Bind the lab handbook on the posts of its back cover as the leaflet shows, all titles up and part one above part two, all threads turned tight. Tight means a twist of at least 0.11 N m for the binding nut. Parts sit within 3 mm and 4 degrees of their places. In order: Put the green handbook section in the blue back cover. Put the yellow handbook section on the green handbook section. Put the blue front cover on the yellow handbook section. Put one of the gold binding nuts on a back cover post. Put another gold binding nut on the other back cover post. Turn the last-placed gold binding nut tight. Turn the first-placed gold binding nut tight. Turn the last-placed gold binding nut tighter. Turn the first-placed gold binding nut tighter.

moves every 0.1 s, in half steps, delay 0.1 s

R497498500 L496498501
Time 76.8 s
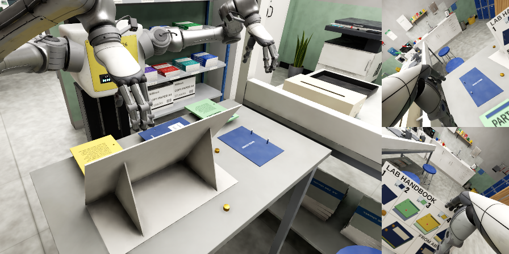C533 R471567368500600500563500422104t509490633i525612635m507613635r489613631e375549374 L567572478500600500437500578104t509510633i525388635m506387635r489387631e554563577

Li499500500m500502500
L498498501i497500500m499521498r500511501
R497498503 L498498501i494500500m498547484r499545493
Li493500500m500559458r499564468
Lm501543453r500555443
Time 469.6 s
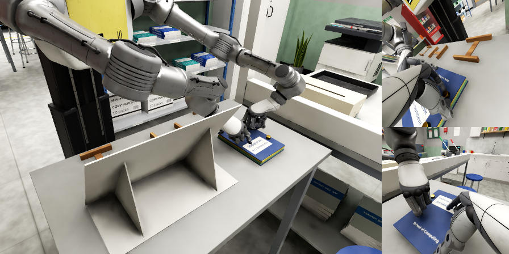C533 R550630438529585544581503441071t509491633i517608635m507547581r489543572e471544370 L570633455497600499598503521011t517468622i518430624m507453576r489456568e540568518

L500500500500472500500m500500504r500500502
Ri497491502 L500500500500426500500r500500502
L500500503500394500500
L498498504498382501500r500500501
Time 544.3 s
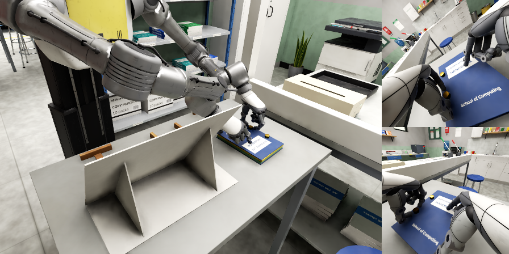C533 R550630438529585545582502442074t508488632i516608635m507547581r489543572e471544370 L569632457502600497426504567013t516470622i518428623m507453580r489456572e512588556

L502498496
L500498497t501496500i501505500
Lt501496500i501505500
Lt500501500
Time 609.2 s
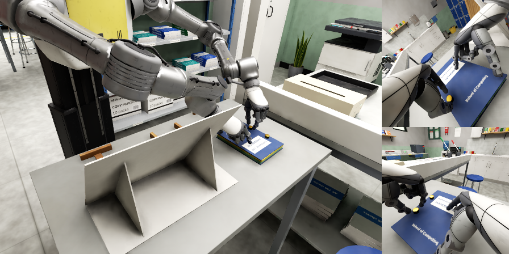C533 R550630438530585544581502442074t508487632i516608635m507547581r489543572e471544370 L569627456501600497459503591013t515471634i517431635m507453572r489455565e527563562

L500492500m499500505r500501505
Lm499501504
Lm499500502r500500502
Lm500500502r500500501
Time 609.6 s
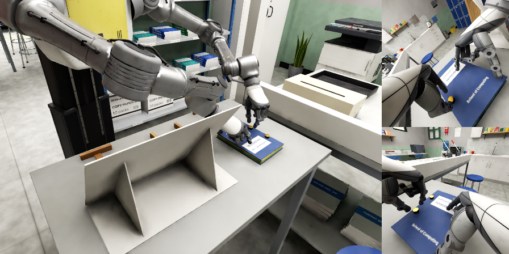C533 R550630438530585544581502442074t508488632i516608635m507547581r489543572e471544370 L569626456501600497459503591012t515470634i516429635m507454579r489457571e528562562

Lm500499502
Lt500500501i500499501
Lt499506502i500492502
Lt496519503i499478502
Lt495528501i499470500
Lt495530498i500470498
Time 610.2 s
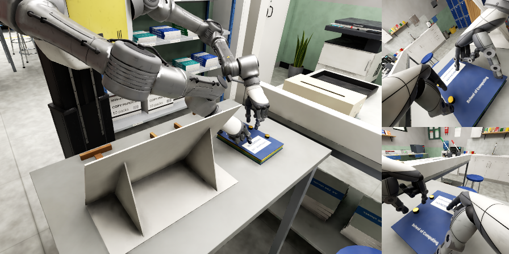C533 R550630438530585544581502442074t508487632i516608635m507547581r489543572e471544370 L569626456501600497459503591039t512486637i515409638m507453580r489457571e528562562

Lt497524496i501479496
Lt498514497
hold
Li500498500
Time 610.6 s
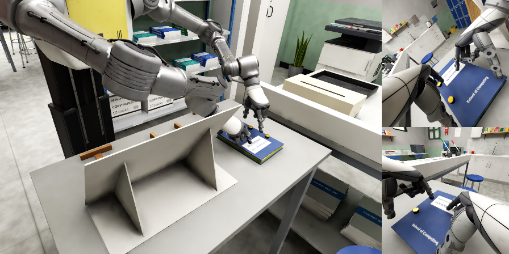C533 R550630438530585544581502442074t508488632i516608635m507547581r489543572e471544370 L569626456501600497459503591073t509510633i516389634m507453580r489457571e528562562

hold
L499498498t500498501i500502501
L500498500500498500500t501494501i500510502
L501498502499494498500t501491501i500513501
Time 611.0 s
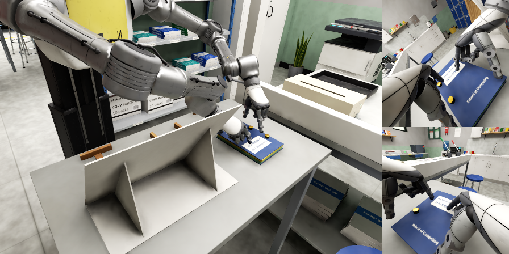C533 R550630438530585544581502442074t508487632i516608635m507547581r489543572e471544370 L569626456501600497459503591071t509509633i516391635m507453580r489457571e528562562

L500500500499492498500t502490500i500513500
L500500500500490500500t501493500i500510498
L499500498500490500500i500509495e499506498
L499500498500490500500t501498498i500510492
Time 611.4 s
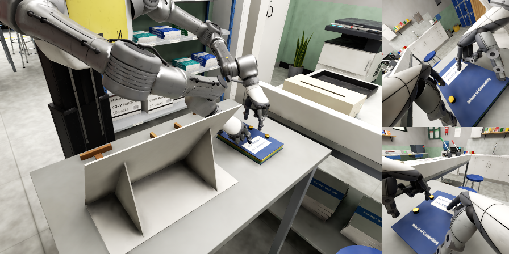C533 R550630438530585544581502442074t508487632i516608635m507547581r489543572e471544370 L570626457501600497453504588052t511498634i516407634m507453580r489457571e526564562

L499500498500490500500t501494499i500510490
L499500498500490500500t502491497i500510493
L497500500500490500500t502490493i500509496
L499500498500490500500t502490490i501510499
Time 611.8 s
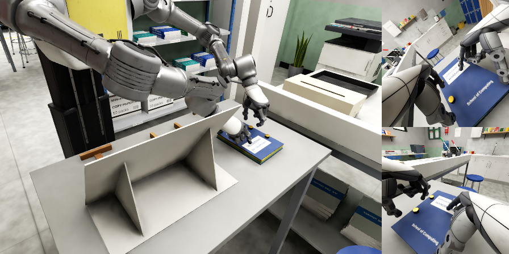C533 R550630438530585544581502442074t508487632i517608635m507547581r489543572e471544370 L569626457501600497447504585036t512489631i517420624m507453580r489457571e525566562

L500500500502490499500t503490491i501505500
L500500500500490500500t502490495i501505500
L499498498500492500500t502491498i501504500
L499500498500492500500t501493500i500503500
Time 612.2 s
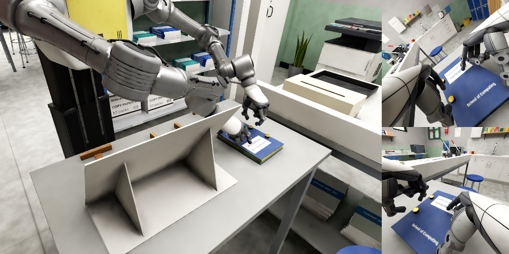C533 R550630438530585544581502442074t508487632i516608635m507547581r489543572e471544370 L569626457502600497442504581023t515478622i518426624m507453580r489457571e524568562

L499500498500490500500t501495500
L499500498500490500500
L499498498502490499500
L499498498502490499500t500497499i500504499m500500499
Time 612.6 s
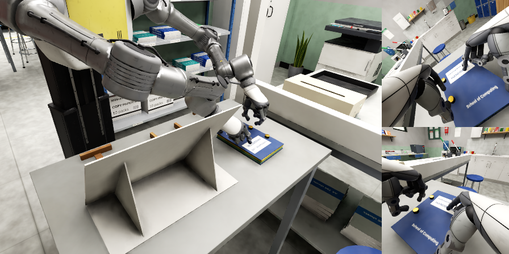C533 R550630438530585544581502442074t508487632i516608635m507547581r489543572e471544370 L569626457502600497436504577015t516472622i518428624m507453580r489457571e523570561

L499500498500490500500t500498500i500501500m500501500
L499500498500490500500i500502499m501500500
L500500500500490500500t500499500i500499500m500500501
L500500500500490500500t500499500
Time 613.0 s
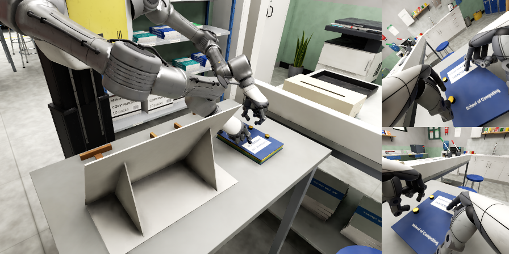C533 R550630438530585544581502442074t508487632i517608635m507547581r489543572e471544370 L569626457502600497430504572012t516470622i518430623m507453580r489457571e522573560

L497502500500490500500
L499500498502492499500
L499502498502494499500
L502504499
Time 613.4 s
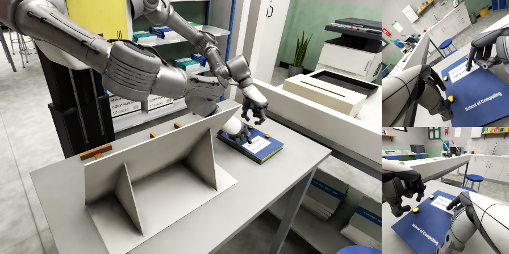C533 R550630438530585544581502442074t508487632i516608635m507547581r489543572e471544370 L569626457503600498426504567012t516470622i518429623m507453580r489457571e521575559

Ri495490502 L499510498
L499512498
L499512498
Ri495490501 L499510498
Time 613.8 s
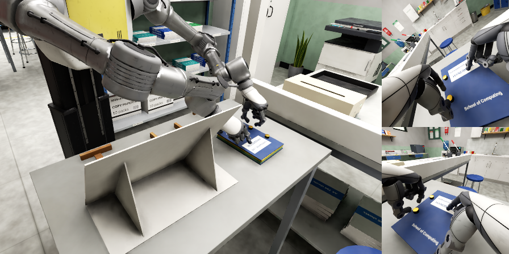C533 R550630438529585544581502442073t508488632i516607636m507547581r489543572e471544370 L569628457503600498426504567012t516470622i518429623m507453580r489457571e520577559

L499508498
Ri495491501
hold
hold
Ri495490501
hold
hold
L500500500
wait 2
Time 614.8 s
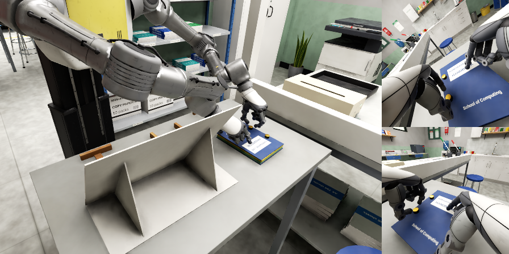C533 R550630438530585544581502442074t508488632i516607635m507547581r489543572e471544370 L569629457503600498426504567012t516470622i518429623m507453580r489457571e520577559

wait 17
L499504498
L499508498
L499510498
L499510498
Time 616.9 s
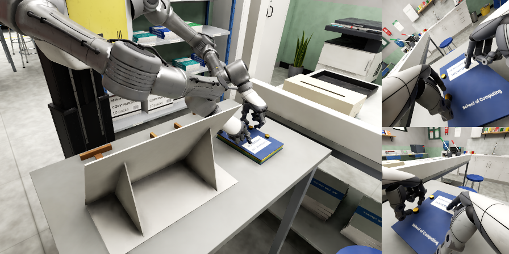C533 R550630438530585544581502442074t508488632i516607635m507547581r489543572e471544370 L569630457503600498426504567012t516470622i518429623m507453580r489457571e519578559

hold
L499504498t500499500i500501500
L499502498t501495500i501505500
L499502498500498500500
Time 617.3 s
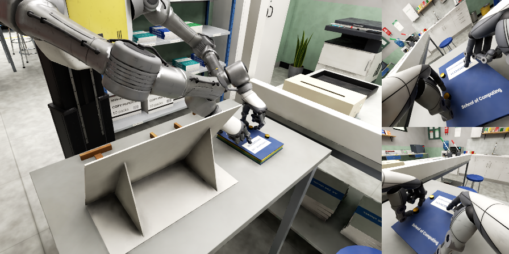C533 R550630438530585544581502442074t508488632i516607635m507547581r489543572e471544370 L569632457503600498426504567010t517468622i518430624m507453580r489457571e519579558

L499500498t501495500i500505500
L499498498500500500500t501495500i500505500
Lt500501500
Lt500499500i500501500
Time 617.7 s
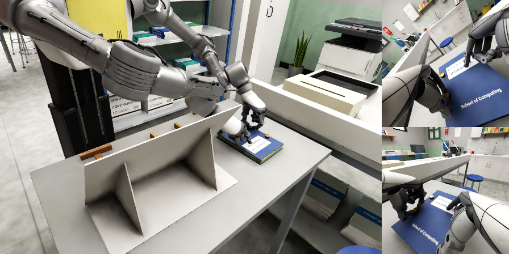C533 R550630438530585544581502442074t508488632i516607635m507547581r489543572e471544370 L569632457503600498426504567004t517465623i519435624m507453580r489457571e519579558

Lt501495498i501504497m500500499r500500499
Lm500500497r500500498
Lt501494498i501504498
Lm500500497r500499498
hold
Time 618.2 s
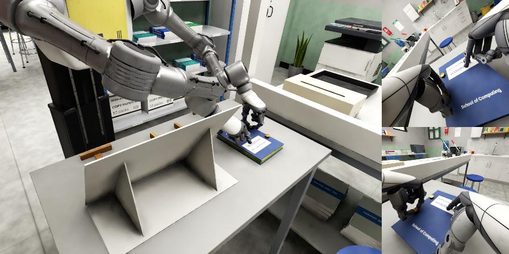C533 R550630438530585544581502442074t508488632i516608635m507547581r489543572e471544370 L569631457503600498426504567003t517464622i519437623m507453576r489456568e519579558

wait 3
L499504498
L499508498
L500510500
L500512500
L500514500
L499516498
L499516498
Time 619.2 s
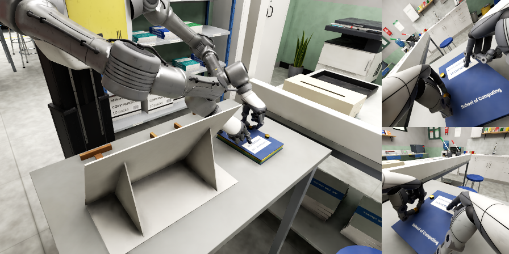C533 R550630438529585544581502442073t509488632i516608635m507547581r489543572e471544370 L569632457503600497426504567003t517464621i519437622m507453576r489456568e519579558

hold
L500516500
hold
hold
L500516500501500502500
hold
hold
hold
hold
hold
Lt501494500i500502501r500500499
hold
hold
Lt500494500i500503500
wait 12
L502500499500500500500
hold
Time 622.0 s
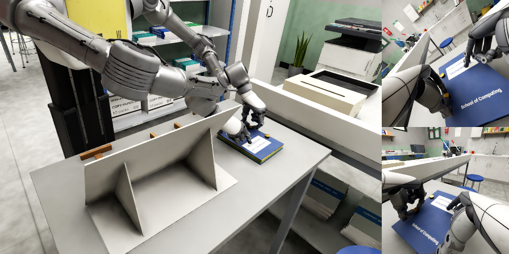C533 R550630438529585544581502442073t509488632i516608635m507547581r489543572e471544370 L569632457503600497426504567003t517464622i519437623m507453576r489456567e519579558

hold
hold
hold
L499500498
hold
hold
hold
L499500498
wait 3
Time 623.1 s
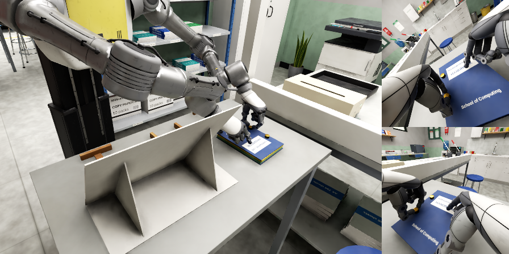C533 R550630438529585544581502442073t509488632i516608635m507547581r489543572e471544370 L569631457503600497426504567003t517464622i519437623m507453576r489456567e519579558

hold
Lt500495498
Lt500495498
Lt500495498
Lt500494498i500504498
Lt501493498i501506498m500499499
Lt500492498i501506497r500500499
Lt500491498i501507497
Lt501490497i502508496m500500499
Lt501490497i502509496r500500499
Lt501489496i502510495m500500498
Lt501488496r500500499
Lt501487495i502511494
Lt501487495i502512494m500500499r500499499
Lt501486495i502513494r500499499
Lt501485494i502513493m500500499r500499498
L499504498t501491497i502508496r500500499
L500512500t500498499i500501499m500500501r500501501
L500516500501500502500t500501500i500499500m500500501
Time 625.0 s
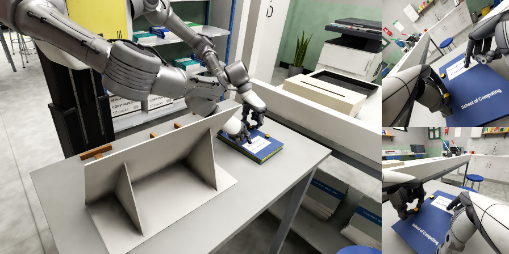C533 R550630438530585544581502442073t509488632i516608635m507547581r489543572e471544370 L569631457503600497426504567003t517464622i519437623m507453572r489455564e519579559

hold
L500510500t500501501i500498501
Lt500501500
L500500500t500504500i500496500
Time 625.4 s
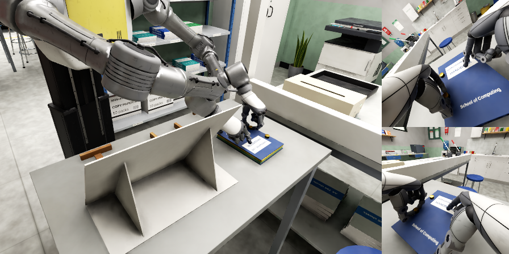C533 R550630438530585544581502442073t509488632i516608635m507547581r489543572e471544370 L569633456502600497426503567006t517466622i519435624m507453573r489456565e518579558

Lt499505500i499494500m500500503r500500502
L499496498i498494500m500500505r500501504
Lt500501500i499497500m500500505r500501505
Lm500500504
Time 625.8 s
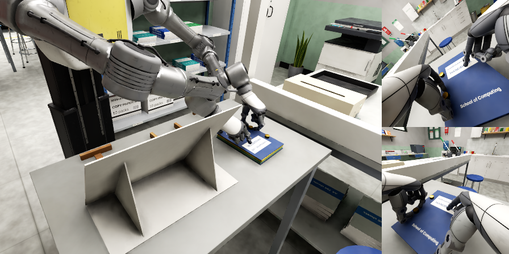C533 R550630438530585544581502442073t509488632i516608635m507547581r489543572e471544370 L569633457502600497426503567014t516471622i518428624m507453577r489456568e519579558

Li500501500r500500502
Lr500500501
Lm500500501
R494524500
R494522500
hold
hold
Ri496490501
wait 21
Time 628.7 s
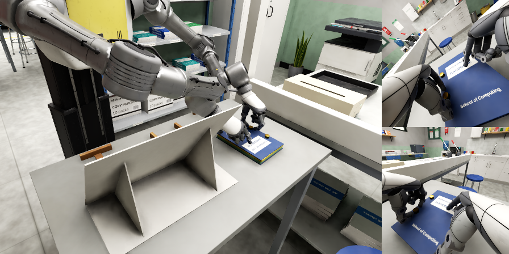C533 R550630438530585544581502442074t509488632i517608635m507547581r489543572e471544370 L569632457502600497426503567013t516470622i518429624m507453580r489457571e519579558

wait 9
Ri495489502
hold
hold
Lt500497500i500503500
Ri495490501 Lt501495500i501505500
L502500499t501495500i501505500
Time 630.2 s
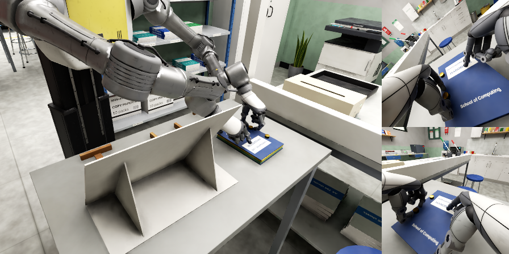C533 R550630438530585544581502442073t509488632i516607636m507547581r489543572e471544370 L569632457502600497426503567012t516469622i518429624m507453580r489457571e519579558

Lt501495500i501505500
Lt500499500i500505500
Li500505500
Lt501493498i501506497m500500499
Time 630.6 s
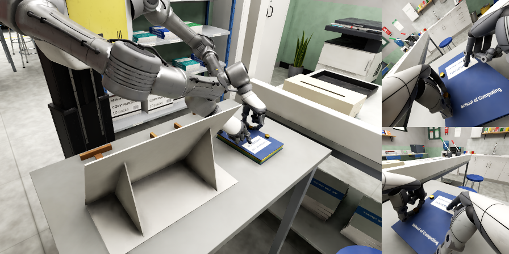C533 R550630438530585544581502442073t509488632i516608635m507547581r489543572e471544370 L569632457502600497426504567006t517466623i518436625m507453580r489457571e519579558

Lt502484494i503513492m500500497r500500497
Lt502476490i504520487m500500496
Lt503477490r500500497
Lt502477491i503519489m500500497r500500497
Lt502477491i502518490m500500497r500500497
